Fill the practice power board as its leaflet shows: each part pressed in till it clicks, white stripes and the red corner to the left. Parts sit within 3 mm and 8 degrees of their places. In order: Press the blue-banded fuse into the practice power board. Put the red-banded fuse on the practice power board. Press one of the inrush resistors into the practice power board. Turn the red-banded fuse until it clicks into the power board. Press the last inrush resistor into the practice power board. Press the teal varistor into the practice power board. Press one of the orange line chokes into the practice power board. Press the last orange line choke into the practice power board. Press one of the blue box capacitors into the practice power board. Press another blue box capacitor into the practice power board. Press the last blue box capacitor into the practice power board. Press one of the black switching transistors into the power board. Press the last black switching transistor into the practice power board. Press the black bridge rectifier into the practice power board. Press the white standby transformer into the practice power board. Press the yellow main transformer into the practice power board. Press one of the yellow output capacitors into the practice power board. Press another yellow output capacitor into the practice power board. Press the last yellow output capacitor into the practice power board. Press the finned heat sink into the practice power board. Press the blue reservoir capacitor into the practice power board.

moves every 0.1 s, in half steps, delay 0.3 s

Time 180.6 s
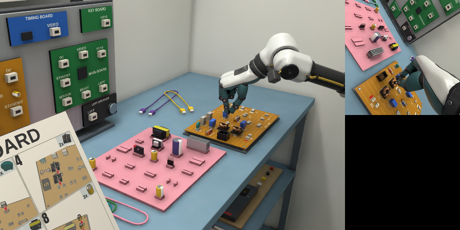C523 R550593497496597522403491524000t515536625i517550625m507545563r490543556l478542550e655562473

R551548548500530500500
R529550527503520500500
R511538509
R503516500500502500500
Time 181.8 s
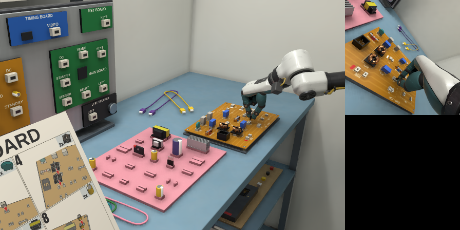C523 R568606514504597522416491554000t515536625i517550625m507545563r490543556l478542550e666554478

R493502502491518492500
R496502502494512495500t504517494i501494497
R498500499
R500500497
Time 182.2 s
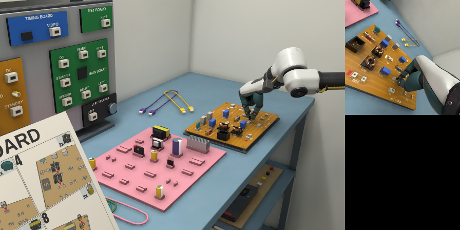C523 R567606515510598516423498564000t515536625i517550625m507545563r490543556l478542550e660559475

R501502498
R500504500
hold
R500502497
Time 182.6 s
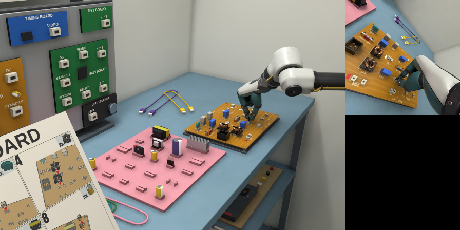C523 R567607515511598514424499565000t515536625i517551625m507545563r490543556l478542550e659560475

hold
hold
hold
hold
